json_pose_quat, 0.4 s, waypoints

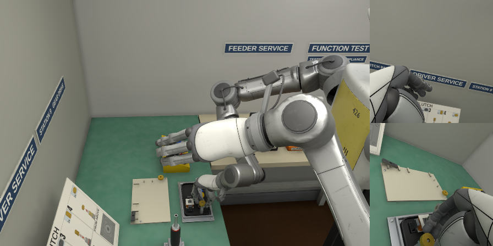R 518 -39 872, 3 -3 -100, 78 -62 4, 20, tips 15 31 134, 26 67 135, 6 68 135, -12 46 60. L 586 265 1394, 34 -66 -67, -90 -43 -3, 104, tips 9 10 133, 25 -112 135, 7 -113 135, -11 -113 131. Camera 600 762 1776, 0 -83 -56, -100 -2 4
{"right": {"position": [0.518, -0.039, 0.872], "rotation": [0.017, 0.900, 0.435, 0.007], "gripper": 0.020, "thumb": [0.015, 0.031, 0.134], "index": [0.026, 0.067, 0.135], "middle": [0.006, 0.068, 0.135], "ring": [-0.012, 0.046, 0.060]}, "left": {"position": [0.586, 0.265, 1.394], "rotation": [0.204, 0.771, -0.491, 0.351], "gripper": 0.104, "thumb": [0.009, 0.010, 0.133], "index": [0.025, -0.112, 0.135], "middle": [0.007, -0.113, 0.135], "ring": [-0.011, -0.113, 0.131]}}

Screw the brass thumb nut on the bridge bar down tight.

{"right": {"rotation": [0.018, 0.900, 0.435, 0.007], "gripper": 0.032, "thumb": [0.014, 0.026, 0.134], "index": [0.026, 0.073, 0.135], "middle": [0.006, 0.074, 0.135], "ring": [-0.012, 0.046, 0.068]}, "left": {"position": [0.587, 0.266, 1.394]}}
